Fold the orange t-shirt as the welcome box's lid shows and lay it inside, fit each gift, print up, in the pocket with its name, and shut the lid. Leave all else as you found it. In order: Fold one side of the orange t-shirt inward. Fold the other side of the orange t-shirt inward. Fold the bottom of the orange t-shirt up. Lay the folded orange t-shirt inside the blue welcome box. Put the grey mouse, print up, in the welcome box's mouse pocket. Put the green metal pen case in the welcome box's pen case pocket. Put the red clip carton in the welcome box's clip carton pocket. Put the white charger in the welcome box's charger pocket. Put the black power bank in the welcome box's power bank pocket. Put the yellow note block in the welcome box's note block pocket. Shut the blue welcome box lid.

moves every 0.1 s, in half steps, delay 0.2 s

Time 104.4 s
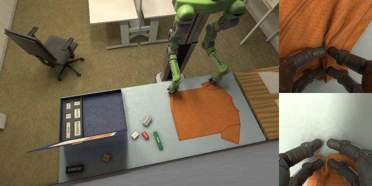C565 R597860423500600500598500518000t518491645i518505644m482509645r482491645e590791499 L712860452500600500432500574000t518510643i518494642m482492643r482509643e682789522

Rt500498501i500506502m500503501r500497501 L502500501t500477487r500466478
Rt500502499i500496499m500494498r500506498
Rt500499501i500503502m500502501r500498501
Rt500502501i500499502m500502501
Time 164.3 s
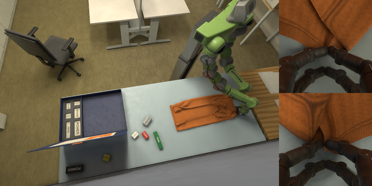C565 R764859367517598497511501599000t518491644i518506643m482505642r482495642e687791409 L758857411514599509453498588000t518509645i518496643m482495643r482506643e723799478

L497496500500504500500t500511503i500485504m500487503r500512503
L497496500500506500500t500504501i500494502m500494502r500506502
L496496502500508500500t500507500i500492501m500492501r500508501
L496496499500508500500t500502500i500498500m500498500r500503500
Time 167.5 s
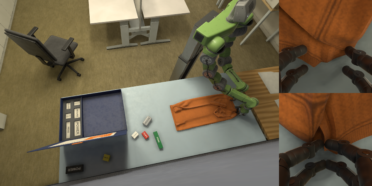C565 R764859367517598497511501599000t518491644i518507643m482505642r482495642e687790409 L752859411516599507467498594056t518536647i518464647m482464647r482536647e720800480

L500500500t500491499i500511498m500511498r500489498
Lt500495500i500505500m500505500r500495500
Lt500498501i500501501m500500501r500500501
Li500500501m500499501r500501501
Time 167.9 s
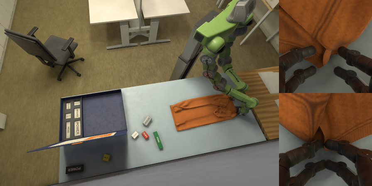C565 R764859367517598497511501599000t518491644i518507643m482505642r482495642e687791409 L752859410516599507467498594028t518524644i518479644m482480644r482520644e720800480

L500500500t500501501i500497501m500497501r500503501
Lt500505502i500493502m500493502r500507502
L500500500t500507501i500491502m500491502r500509502
Lt500507501i500492502m500493501
L499500502t500506500i500493501
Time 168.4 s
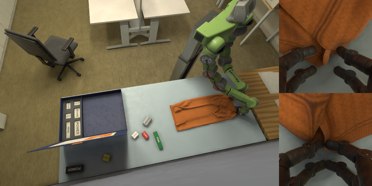C565 R764859367517598497511502599000t518491644i518507643m482505642r482495642e687791409 L752859410516599507467498594031t518524646i518477645m482477646r482523646e720800480

Li500493501r500502500
hold
Lt500499501i500499501m500502500r500498500
Lt500497500i500506499m500506499r500493499
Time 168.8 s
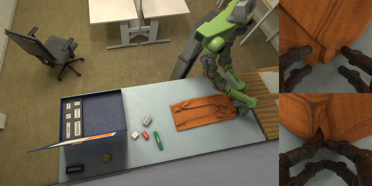C565 R764859367517598497511501599000t518491644i518507643m482505642r482495642e687790409 L752859410516599507467498594044t518531646i518471646m482470647r482530647e720800480

L500502500t500489498i500517496m500516496r500483496
Lt500482495i500526492m500525492r500475492
Lt500487497i500517495m500517495r500483495
Lt500494499i500506499m500506499r500494499
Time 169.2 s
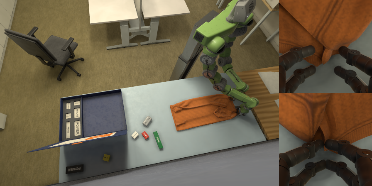C565 R764859367517598497511501599000t518491644i518507643m482505642r482495642e687791409 L752859410516599507467498594019t518520644i518485643m482485643r482514643e721800480

Lt500500501i500498502m500498502r500502502
Lt500505502i500492504m500492504r500509504
L498498499t500509502i500486504m500485504r500515504
Lt500509503i500485504m500485504r500515504
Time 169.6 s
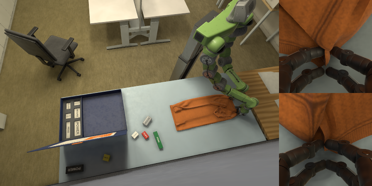C565 R764859367517598497511502599000t518491644i518507643m482505642r482495642e687791409 L752859410516598507467498594009t518515644i518490642m482491642r482509642e721800480

Lt500508502
Lt500505501m500495501
Lt500504501i500496501r500502500
Lt501500500i500496501
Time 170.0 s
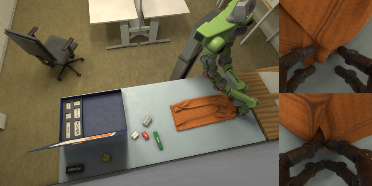C565 R764859367517598497511501599000t518491644i518507643m482505642r482495642e687791409 L752859410516598507467498594034t518527647i518477646m482475647r482525647e721800479

Lt500498499i500501500m500503499r500496499
Lt500492498i500509498m500510497r500489497
Lt500488497i500516495m500517495r500483495
Lt500487496i500518494m500517494r500483494
L500500500t500487496i500517494m500517494r500483494
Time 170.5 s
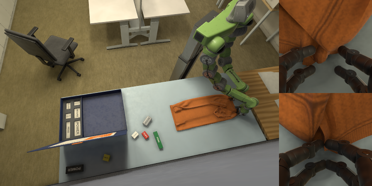C565 R764859367517598497511501599000t518491644i518507643m482505642r482495642e687791409 L752859410516599507467498594026t518523646i518481645m482481645r482518645e721800479

Lt500494499i500507499m500507499r500493499
Li500502501m500502501r500498501
L500500500t500499501i500500502m500499502r500501502
Li500500501
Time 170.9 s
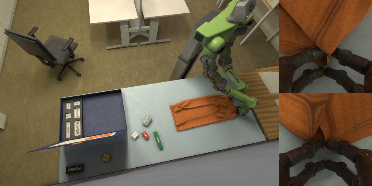C565 R764859367517598497511502599000t518491644i518507643m482505642r482495642e687791409 L752860409516598507467498594004t519513644i518493643m482492643r482507643e721800479

L500500500t500500501i500499502m500499502r500501502
Lt500498500i500501500m500501500r500499500
L498500499t500496499i500504499m500503499r500497499
Lt500495499i500506498m500505498r500494498
L501502498t500491497i500512495m500511496r500489495
Lt500487495i500516492m500516493r500484492
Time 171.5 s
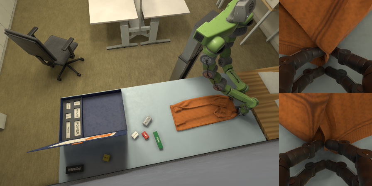C565 R764859367517598497511502599000t518491644i518507643m482505642r482495642e687791409 L752860409516598507467498594003t519512645i518493644m482493644r482506644e721800479

L500500500t500481491i500524486m500524487r500477486
Lr500477487
Lt500476486i500532479m500530480r500470479
Lt500475485i500534477m500532478r500468478
hold
Lt500475485r500468477
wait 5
R499494502497498500500 L497496500498500499500
R496488502 L497492500497502497500
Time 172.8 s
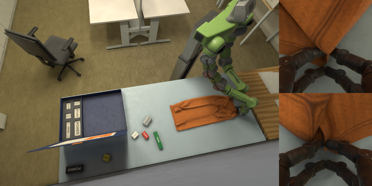C565 R764859367517598497511502599000t518491644i518507643m482505642r482495642e687791409 L753860409516599507467498594001t519510645i518494644m482495643r482505643e721800478

R495484503497498497500 L497486500495502496500
R494478501497496497500 L496480502495502496500
R492472501495494496500 L492472501493502497500
R489464501494494495500 L489466501491504495500
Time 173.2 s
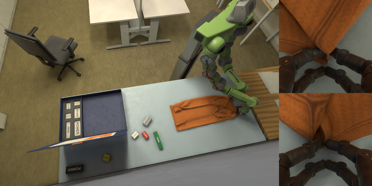C565 R763857367518598495509504600000t518491644i518507643m482505642r482495642e686792411 L752857409518598504468501595001t519510645i518494644m482495643r482505643e720800480

R483460502494494495500 L486458501489506494500
R480452499492492494500 L483450499486506491500
R477444500489490494500 L480444499485506490500
R473440501488490493500 L476440501484506487500
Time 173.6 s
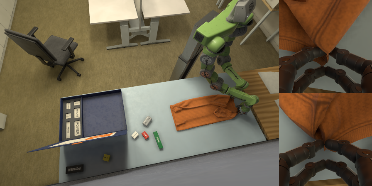C565 R760848366523597491504508600000t518491644i518507643m482505642r482495642e681794413 L750849408522597496472511595001t519510645i518494644m482495643r482505643e718801485

R472434500488488493500 L474436500483506489500
R467434499488488493500 L471436497483508489500e487504523
R466434498489488491500 L471436497483508489500e489504520
R466438498491488492500 L471438497483508489500e492504517
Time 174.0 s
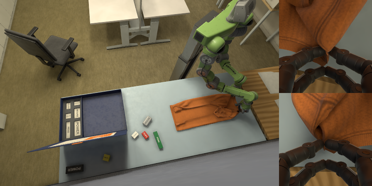C565 R755837366528595485498516599000t518491644i518507643m482505642r482495642e676796416 L745838407528595484477522595001t519510645i518493644m482495643r482505643e716800489

R468442498489490494500 L473442499485506490500i500534476
R470448499491492495500 L474450500486506491500
R474456500494492495500 L477456500488506493500
R478462498494494495500 L483464499489504494500
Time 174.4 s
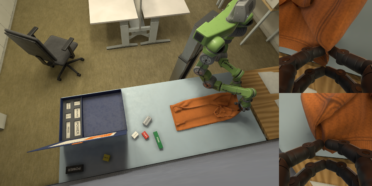C565 R748823365535591480491524597000t518491644i518507643m482505642r482495642e668797419 L739824406535589471485536592001t519510645i518493644m482495643r482505643e713801494

R483470499494496498500 L486472499494502495500
R486478499496496499500 L487478500495502496500
R490484500497496497500 L490482500494502498500
R492488501 L494486501
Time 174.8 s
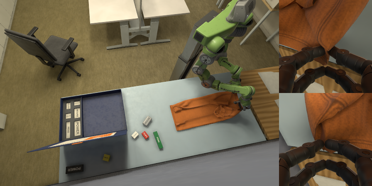C565 R744816365539590478488528595000t518491644i518507643m482505642r482495642e666797419 L736818406538586465489542590001t519510644i518493644m482495643r482505643e713801495

L496492502498502499500
R499496502
hold
hold
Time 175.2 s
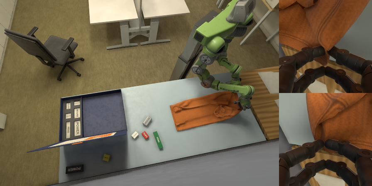C565 R743815365540589478487529595000t518491644i518507643m482505642r482495642e665797419 L735816406538585463490543590001t519510644i518493644m482495643r482505643e713800496

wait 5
B500499500
B497495500
B491486500
B485477500
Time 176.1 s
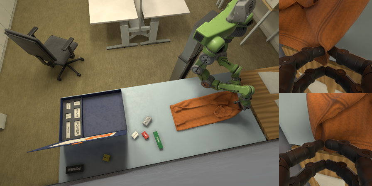C565 R743815364539589478487529595000t518491644i518507643m482505642r482495642e665797419 L735816405538585463490543590001t519510644i518493644m482495643r482505643e712801496

B479467500
B474460500
B470453500
B467448500
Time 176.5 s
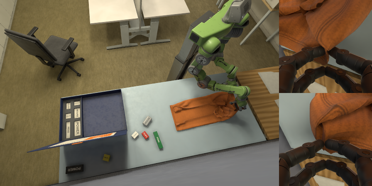C565 R729815362539589478487529595000t518491644i518507643m482505642r482495642e650797417 L721816403538585463490543590001t519510644i518493644m482495643r482505643e697801493

B465444500
B463441501
B463441501
B463442500
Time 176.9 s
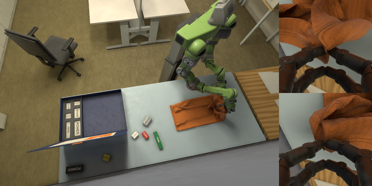C565 R702815356540589478487529595000t518491644i518507643m482505642r482495642e624797411 L694816397538585463490543590001t519510644i518493644m482495643r482505643e671801488

B465445500
B467448500
B471454500
B475461500
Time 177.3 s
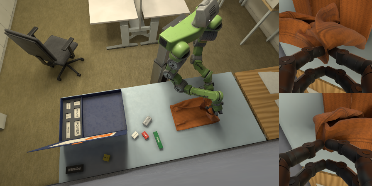C565 R674815351540589478487529595000t518491644i518507643m482505642r482495642e597797406 L666816392538585463490543590001t519510644i518493644m482495643r482505643e644801482

B480469500
B486477500
B492486500
hold
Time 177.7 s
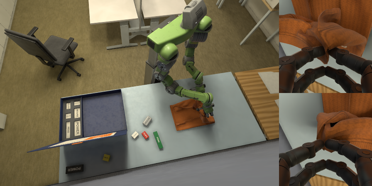C565 R658815348540589478487529595000t518491644i518507643m482505642r482495642e581797402 L650816389538585463490543590001t519510644i518493644m482495643r482505643e628801479

hold
hold
hold
hold
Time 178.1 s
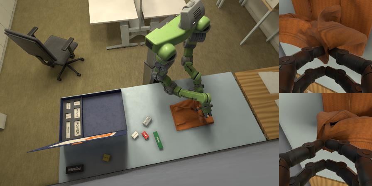C565 R658815347540589478487529595000t518491644i518507643m482505642r482495642e579797402 L650816388538585463490543590001t519510644i518493644m482495643r482505643e627801479

hold
hold
hold
hold
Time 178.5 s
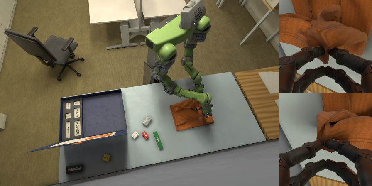C565 R657815347540589478487529595000t518491644i518507643m482505642r482495642e579797402 L649816388538585463490543590001t519510644i518493644m482495643r482505643e626801479

hold
hold
hold
hold
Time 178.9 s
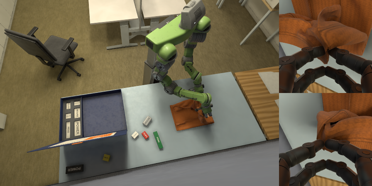C565 R658815347540589478487529595000t518491644i518507643m482505642r482495642e579797402 L650816388538585463490543590001t519510644i518493644m482495643r482505643e626801478

hold
hold
R500498503 L500498503
R503498503 L503498503 B499498500
R506498502 L506498502 B498497500
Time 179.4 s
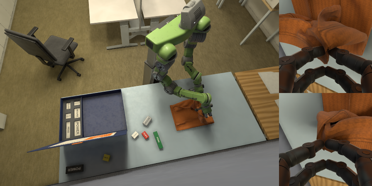C565 R657815347540589478487529595000t518491644i518507643m482505642r482495642e579797402 L649816388538585463490543590001t519510644i518493644m482495643r482505643e626801478

R507498503 L507500503 B497496500
R509498505 L509498505 B497495500
R513498506 L513498506 B496493500
R515500504 L516498505 B495493499
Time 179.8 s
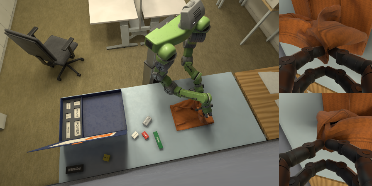C565 R658815347540589478487529595000t518491644i518507643m482505642r482495642e579796401 L650816388538585463490543590001t519510644i518493644m482495643r482505643e625801479

R517500504 L517500504 B494492499
R521498506 L521500506 B494491500
R523498506 L523498506 B494489500
R523498506 L523498506 B493489500
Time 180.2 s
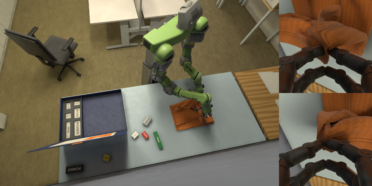C565 R658815347539589478487529595000t518491644i518507643m482505642r482495642e577796400 L650816388538585463490543590001t519510644i518493644m482495643r482505643e621801478

R526498506 L525498505 B492488499
R528498507 L528500507 B492488500
R528498507 L529498508 B492487500
R529498508 L529498508 B491487500
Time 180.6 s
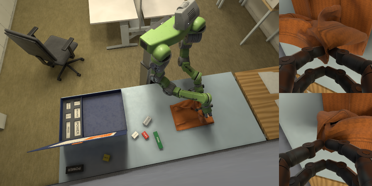C565 R658815347539589478487529595000t518491644i518507643m482505642r482495642e575794398 L650816388538585463490543590001t519510644i518493644m482495643r482505643e616801478

R532498508 L532498508 B491486499
R532498508 L532498508 B491486499
R532498508 L532498508 B491485499
R532498508 L533498506 B490485500
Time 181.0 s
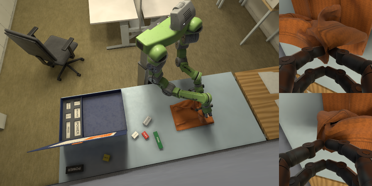C565 R658815347539589478487529595000t518491644i518507643m482505642r482495642e573793396 L650816388538585463490543590001t519510644i518493644m482495643r482505643e611801476

R532498508 L532498508 B490485500
R532498508 L532498508 B490485500
R534496509 L532498508 B490485499
R532498508 L532498508 B491486499
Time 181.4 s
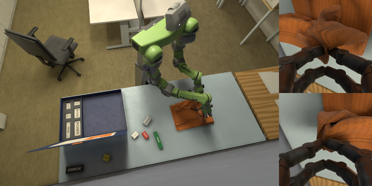C565 R657815347539589478487529595000t518491644i518507643m482505642r482495642e570791394 L649816388538585463490543590001t519510644i518493644m482495643r482505643e604801475

R531498507 L532498508 B491486499
R531498507 L532500508 B491486500
R531498507 L531500507 B491487500
R526498506 L526498506 B492488500
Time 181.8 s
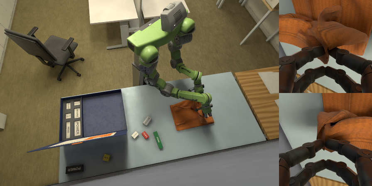C565 R657815347539589478488529595000t518491644i518507643m482505642r482495642e568788392 L650816388537585463491543590001t519510644i518493644m482495643r482505643e599801472

R525498507 L525498507 B493488499
R525498507 L525498507 B493488500
R523498506 L523498506 B493489500
R519500505 L520498504 B493491500
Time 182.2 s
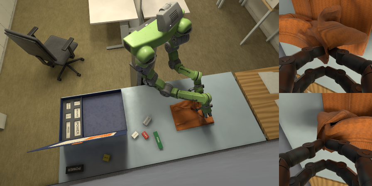C565 R657815347539589478488529595000t518491644i518507643m482505642r482495642e566785391 L649816388537585463491543590001t519510644i518493644m482495643r482505643e594801470

R516496505 L516498505 B494492499
R516496505 L516498505 B495492499
R515498504 L515498504 B496493500
R510500503 L510500503 B497495500
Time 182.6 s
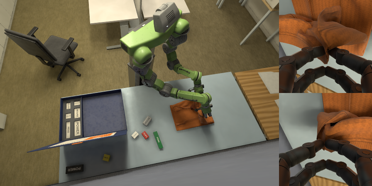C565 R657815347539589478488529595000t518491644i518507643m482505642r482495642e565784390 L649816388537585463491543590001t519510644i518493644m482495643r482505643e592801469

R509498502 L509498502 B498496500
R506498502 L506498502 B498497500
L503498503 B498498500
R499498502
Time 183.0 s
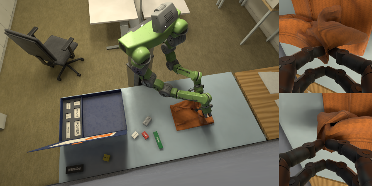C565 R657815347539589478488529595000t518491644i518507643m482505642r482495642e564782389 L649816388538585463491543590001t519510644i518493644m482495643r482505643e590801468

hold
hold
hold
hold
